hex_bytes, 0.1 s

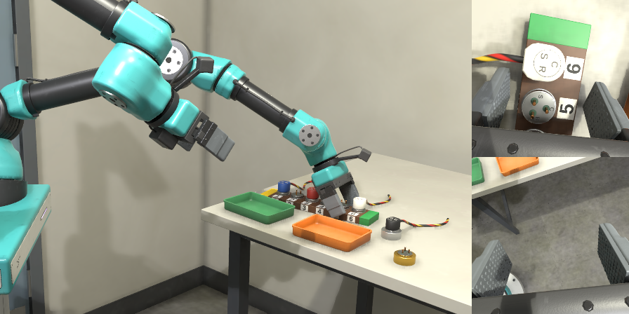R -43 310 1180, 65 64 42, 59 -7 -81, 94. L 280 583 1650, 44 85 -30, -56 0 -83, 80. Camera 609, 1 27 96, 100 -2 0

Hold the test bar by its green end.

800800800800800800000800800800800800800262
